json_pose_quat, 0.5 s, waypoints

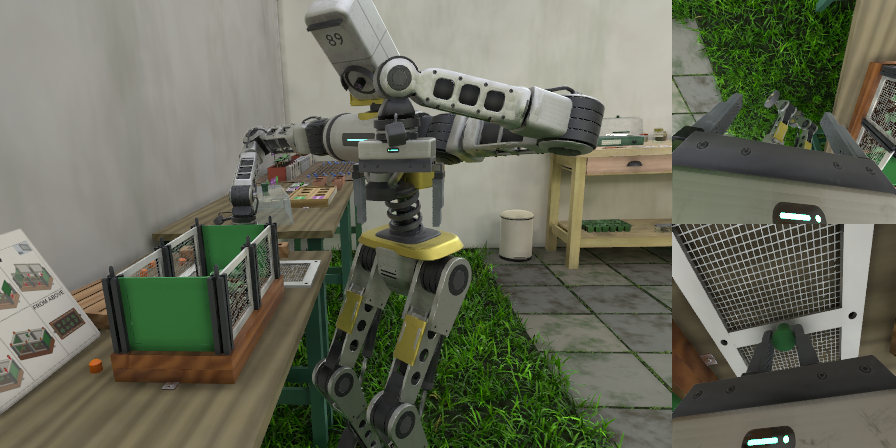R 269 -331 30, 1 0 -100, -70 -71 0, 29. L 350 361 292, 0 0 -100, 50 -87 0, 110. Base. Camera 873 867 457, -60 -76 -23, -78 63 -5
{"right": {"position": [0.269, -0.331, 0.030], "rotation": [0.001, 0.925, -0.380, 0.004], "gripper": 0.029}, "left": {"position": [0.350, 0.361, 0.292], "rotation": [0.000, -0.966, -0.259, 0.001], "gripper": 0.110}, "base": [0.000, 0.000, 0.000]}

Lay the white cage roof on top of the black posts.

{"right": {"position": [0.270, -0.330, 0.086], "gripper": 0.019}}
